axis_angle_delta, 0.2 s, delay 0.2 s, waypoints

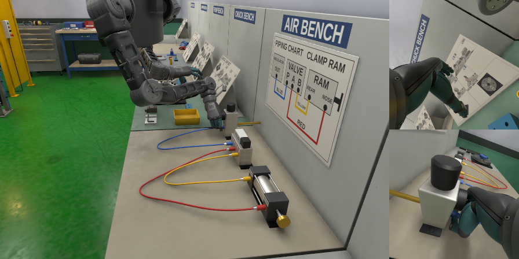R 414 13 884, 26 11 -96, 36 -93 -1, 1, tips 16 34 106, 18 56 109, 6 45 63, -10 43 56. L 171 260 1023, 25 65 -71, -75 -34 -57, 96, tips 15 12 123, 21 -106 124, 4 -106 125, -13 -107 122. Base. Camera 710 -1111 1445, -32 84 -44, 93 36 1

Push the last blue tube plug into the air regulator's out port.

right position: -0.2 -0.2 -0.1; rotation: 0.03 0.21 -0.98 0.7; gripper: 0.3; thumb: 0.0 -0.2 0.0; index: 0.0 0.2 0.0; middle: 0.0 -0.1 0.0; ring: 0.0 0.0 0.0
left position: 0.0 0.0 0.1
base: 0.0 0.0 0.0
